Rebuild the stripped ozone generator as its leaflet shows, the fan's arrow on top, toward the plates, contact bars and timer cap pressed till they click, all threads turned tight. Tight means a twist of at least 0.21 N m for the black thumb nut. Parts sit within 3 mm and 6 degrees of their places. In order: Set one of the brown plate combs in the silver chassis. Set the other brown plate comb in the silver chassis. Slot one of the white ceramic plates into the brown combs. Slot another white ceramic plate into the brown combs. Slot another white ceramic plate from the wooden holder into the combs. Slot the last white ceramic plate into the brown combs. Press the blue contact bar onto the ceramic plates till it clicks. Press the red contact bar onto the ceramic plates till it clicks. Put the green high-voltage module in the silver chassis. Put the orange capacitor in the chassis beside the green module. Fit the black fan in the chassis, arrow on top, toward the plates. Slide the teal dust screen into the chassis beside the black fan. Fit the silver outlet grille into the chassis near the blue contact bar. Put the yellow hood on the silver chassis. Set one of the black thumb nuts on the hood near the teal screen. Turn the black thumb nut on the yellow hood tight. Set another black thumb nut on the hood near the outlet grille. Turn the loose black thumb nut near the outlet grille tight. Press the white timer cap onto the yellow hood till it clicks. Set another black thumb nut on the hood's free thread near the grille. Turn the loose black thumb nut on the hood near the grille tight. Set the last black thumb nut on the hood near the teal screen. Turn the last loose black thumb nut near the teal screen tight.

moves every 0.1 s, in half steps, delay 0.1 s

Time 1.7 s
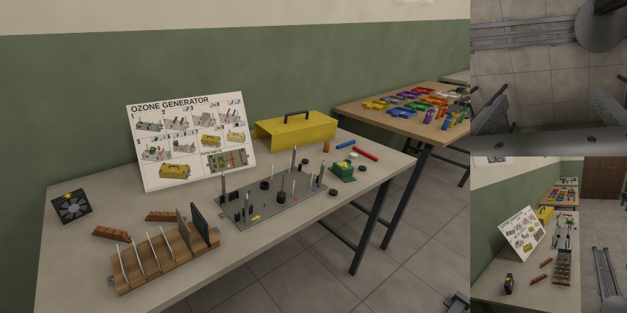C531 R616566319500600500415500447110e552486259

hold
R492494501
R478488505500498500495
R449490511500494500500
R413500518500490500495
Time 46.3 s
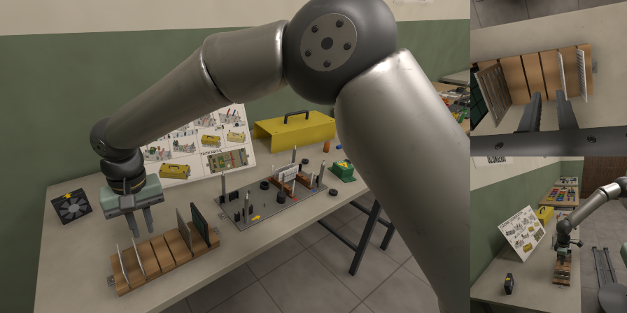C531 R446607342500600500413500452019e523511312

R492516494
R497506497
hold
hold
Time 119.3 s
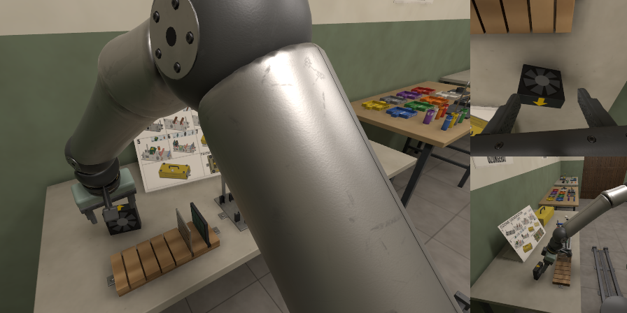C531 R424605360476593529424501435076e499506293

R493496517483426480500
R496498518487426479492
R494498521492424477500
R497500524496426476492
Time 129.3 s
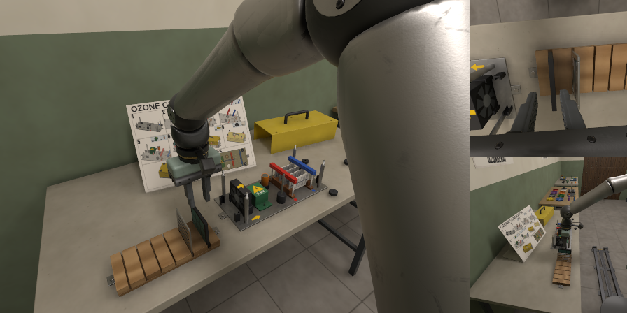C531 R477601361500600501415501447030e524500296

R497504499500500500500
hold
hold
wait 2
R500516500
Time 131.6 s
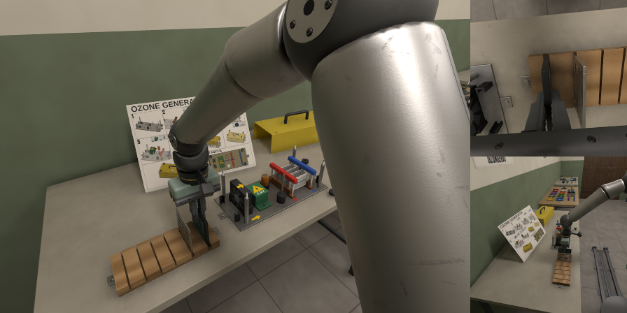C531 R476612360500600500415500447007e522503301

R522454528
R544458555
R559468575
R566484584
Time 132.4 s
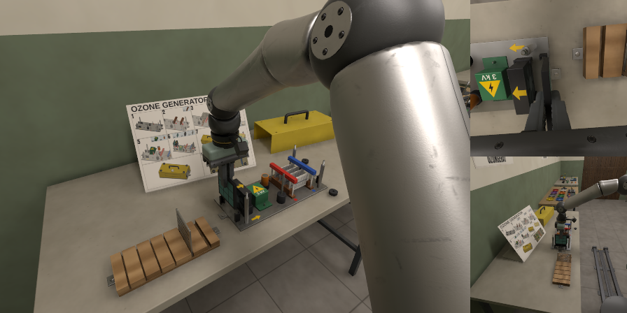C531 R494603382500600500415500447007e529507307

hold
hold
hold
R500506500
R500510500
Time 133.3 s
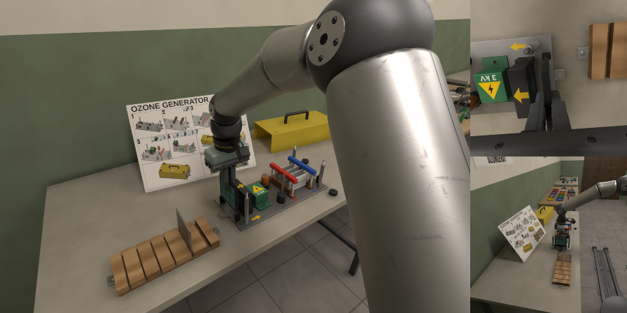C531 R494606383500600500415500447007e529509309

hold
R501504502
R501508502e509506508
R500508500e510504505
Re503500501
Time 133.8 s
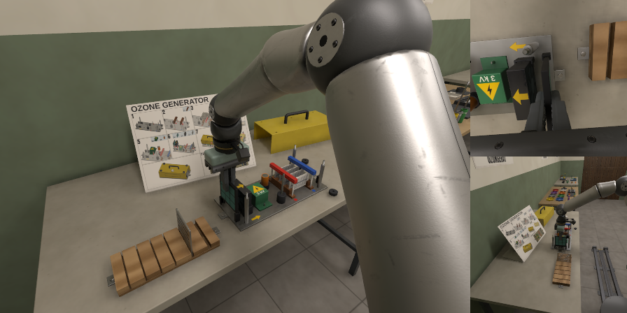C531 R494608383500600500415500447007e530510310

R500500500
hold
hold
hold
R500510500
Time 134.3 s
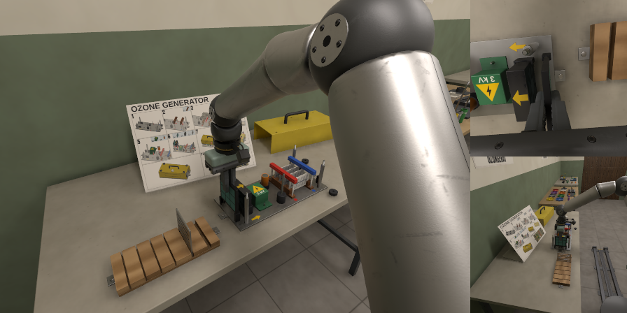C531 R495608383500600500415500447007e530510310

R500520500
R500526500
R500528500
R500522500
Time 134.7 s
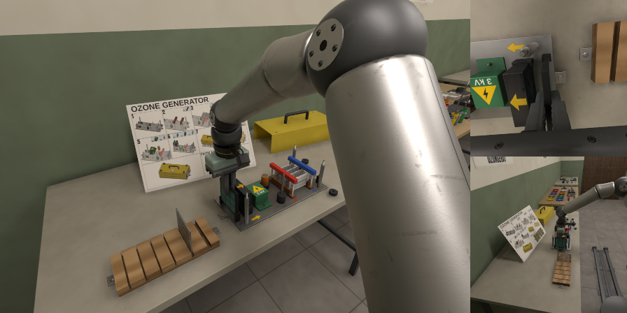C531 R495612383500600500415500447007e530511311

R500512500
R500504500
R500502500
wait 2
R500502500498500501511
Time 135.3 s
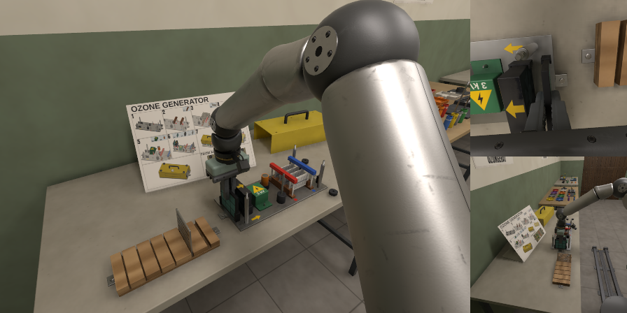C531 R495615383500600500415500447007e530512313

hold
hold
hold
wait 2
R500484500
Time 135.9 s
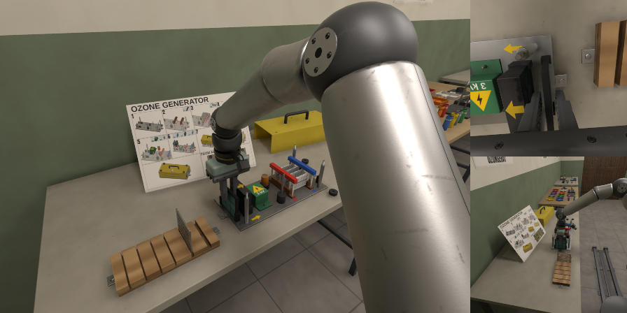C531 R495615383500600499415500447018e530512313

R499468498
R496450495
R487442487
R461450460
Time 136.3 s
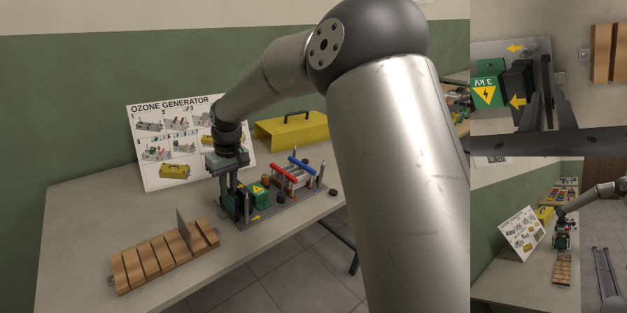C531 R494609383500600500415500447018e530510310

R436464435500500500503
R423476420
R422484418
R423494420
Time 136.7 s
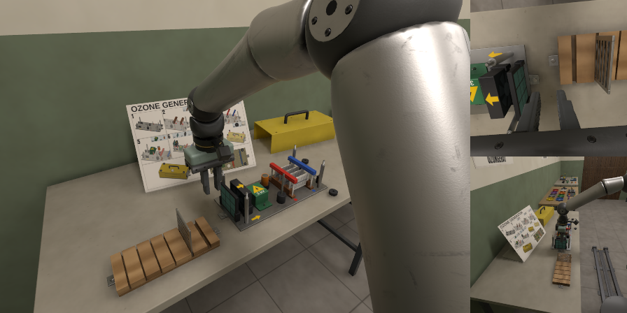C531 R482600370500600500415500447021e526503301

R430502428
R454512452
R477518474
R491514491
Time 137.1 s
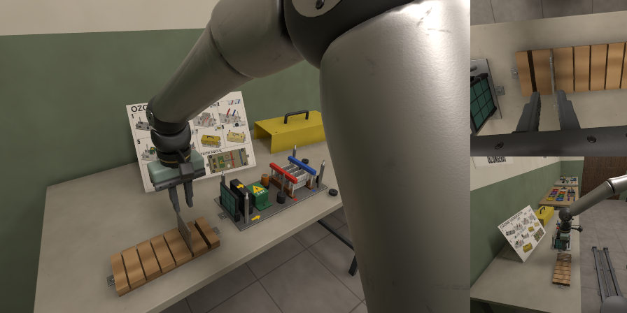C531 R468600356500600500415500447021e520500295

hold
hold
hold
R500500500
R500510500
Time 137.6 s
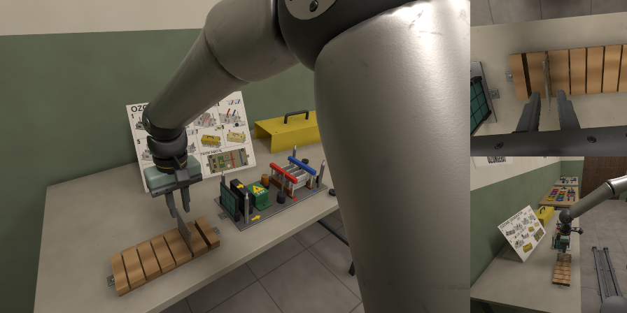C531 R467602354500600500415500447021e520500295

R500524500
R500536500
R500542500
R501540497
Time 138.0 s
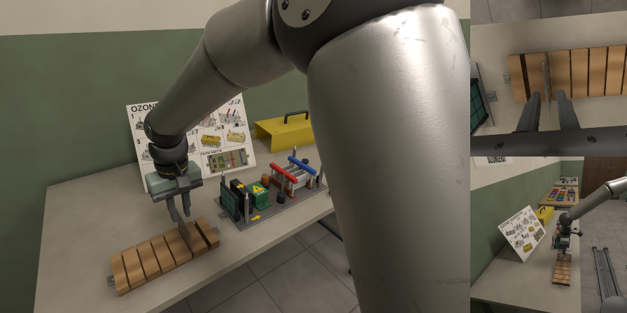C531 R467606354500600500415500447021e519501297

R500536500
R500526500
hold
hold
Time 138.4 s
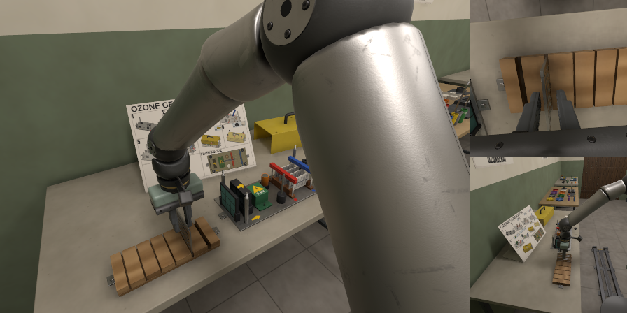C531 R467614354500600499415500447021e517504300

R500498500500500500479
hold
R500500500
hold
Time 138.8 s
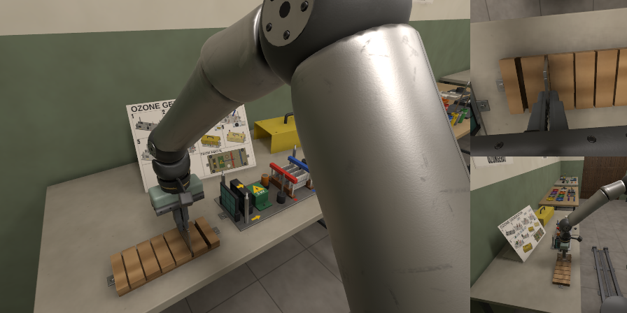C531 R467614354500600499415500447003e517504300

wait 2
R500484500
R498466501
R485444499e509486482
R469430496e504486480
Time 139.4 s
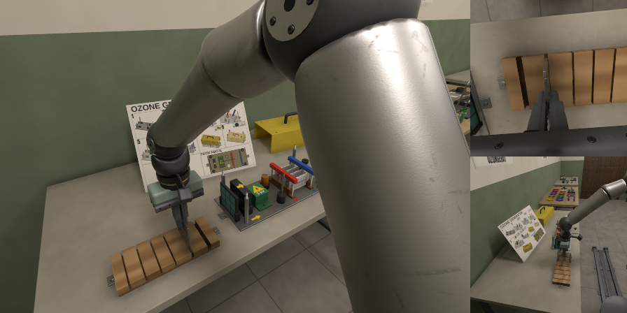C531 R466611354500600500415500447003e518503298

R446418490e491490480
R427410489
R418412489
R422422488
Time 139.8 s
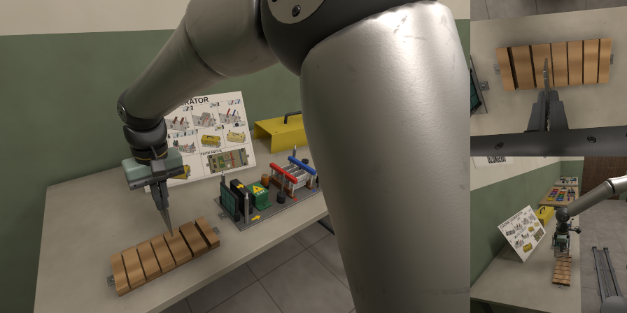C531 R455593353500600500415500447003e516501295

R442444490
R465466495
R483484499
hold
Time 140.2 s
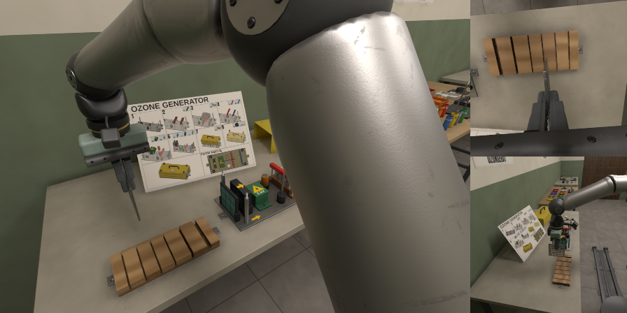C531 R442580350500600500415500447003e510502294

hold
hold
B500498500
B500493500
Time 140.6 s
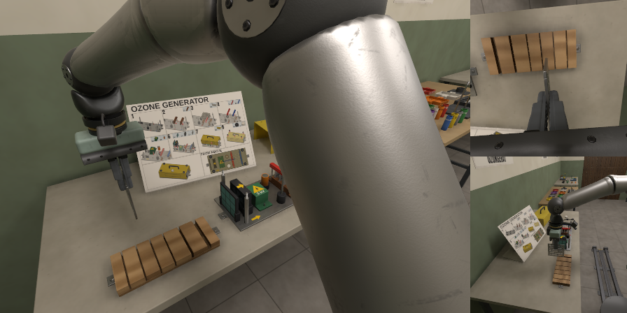C531 R442579351500600500415500447003e510502294

B500486500
B500478500
B500471500
B500464499
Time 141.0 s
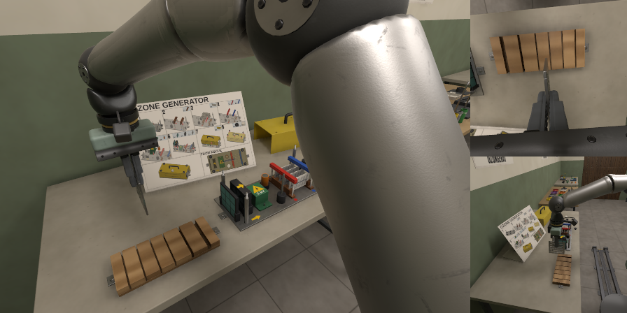C531 R448579354500600500415500447003e515502297

B500458499
B500452500
B501447500
B501442499
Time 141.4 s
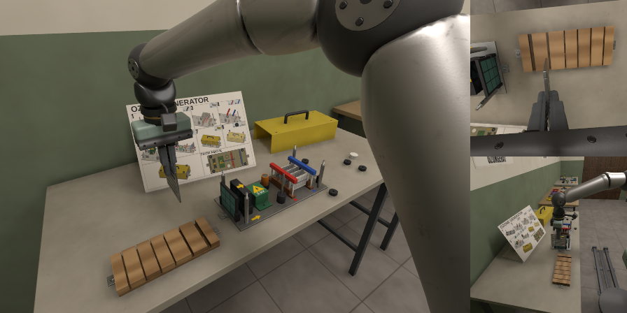C531 R465579365500600500415500447003e530502307

R500500500 B500438499
B500435499
B500433499
B500431500
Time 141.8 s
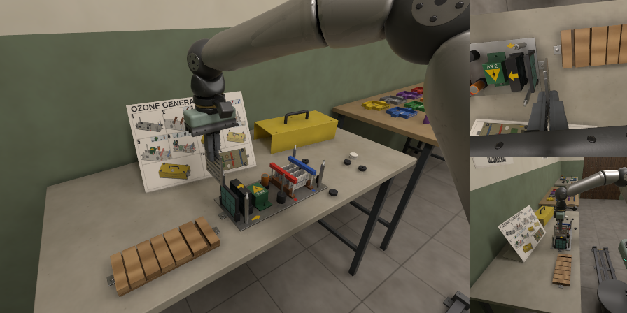C531 R489579380500600500415500448003e554502321

B501430500
B501430499
B500431499
B501432499
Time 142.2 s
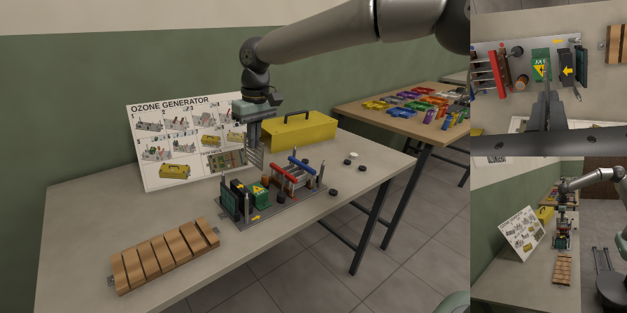C531 R516580396500600499415500448003e580502338

B501434499
B500437500
B501441500
B501445499
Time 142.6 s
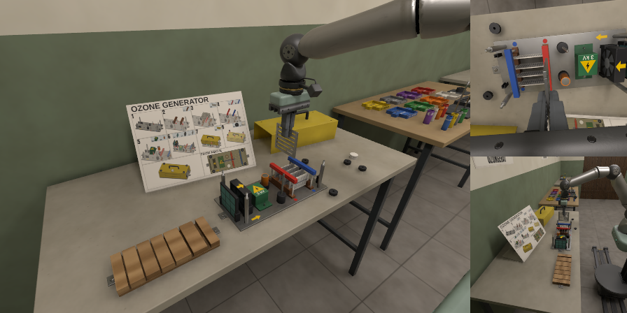C531 R541579412500600500415500448003e605502353

B500450499
B500456500
B501462500
B501468500
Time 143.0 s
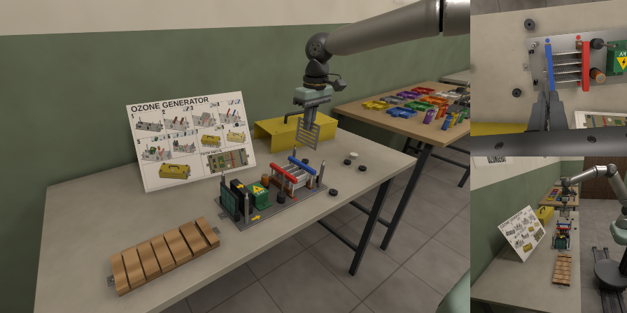C531 R559579423500600499414500448003e625502365

B500475500
B500483500
B500490499
hold
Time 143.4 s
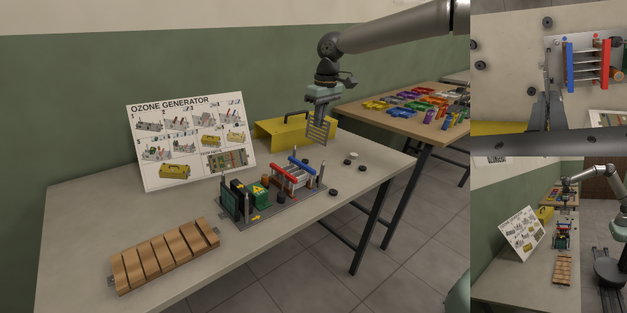C531 R567579429500600499414500448003e635502371

hold
hold
hold
hold
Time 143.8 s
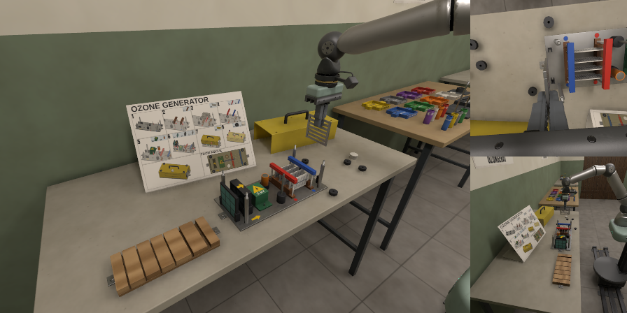C531 R568579429500600500414500448003e635502372

hold
R499512498
R497528499
R495552497
R494572496
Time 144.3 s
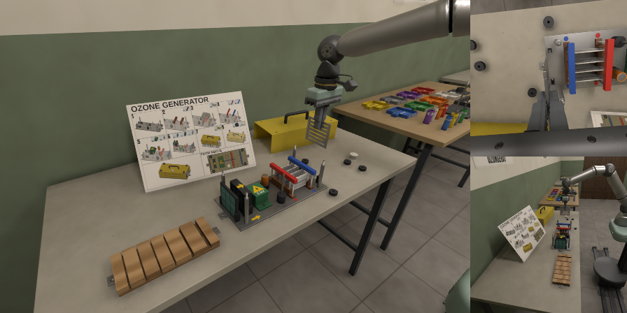C531 R568582429500600500414500448003e635503372

R494584496502498499500
R494580496
R497560497
R499536498
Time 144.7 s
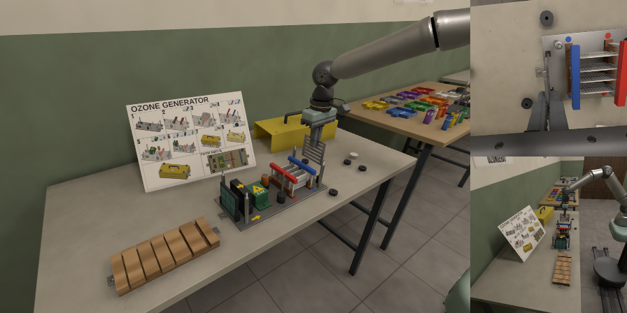C531 R566600428500600500415500448003e632506376

R499516498
R498504501
hold
hold
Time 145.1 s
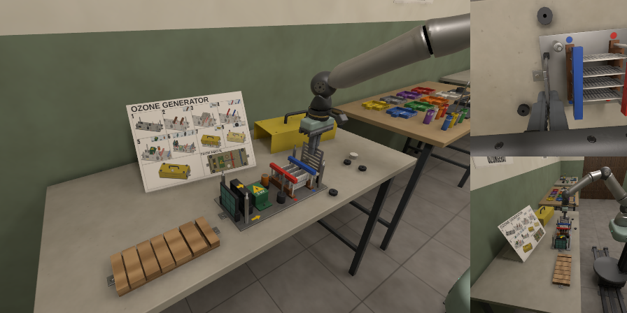C531 R566605427500600500415500448003e631508377

R502504499
R502508499498498501500
R500508500
R500506500500500500500
R500504500
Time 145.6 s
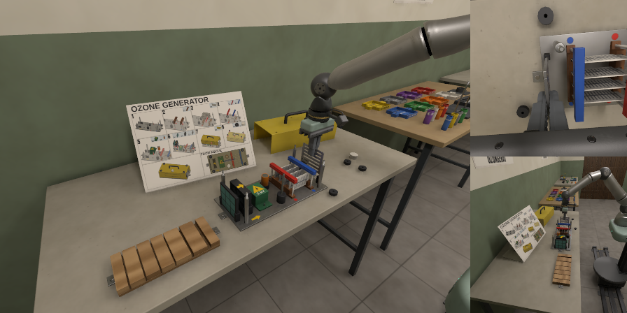C531 R566606427500600499415500447003e631508378

hold
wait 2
R499500498
R499502498
hold
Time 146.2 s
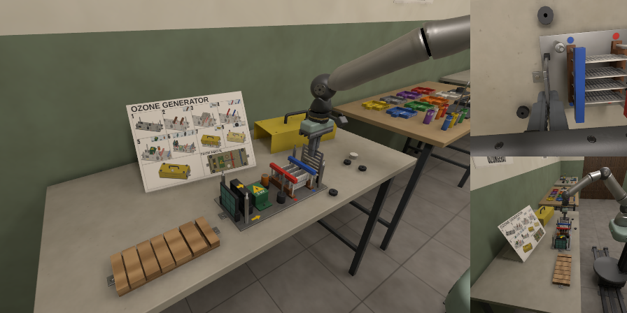C531 R566607427500600500415500447003e631508378

hold
hold
R500504500
R500508500
hold
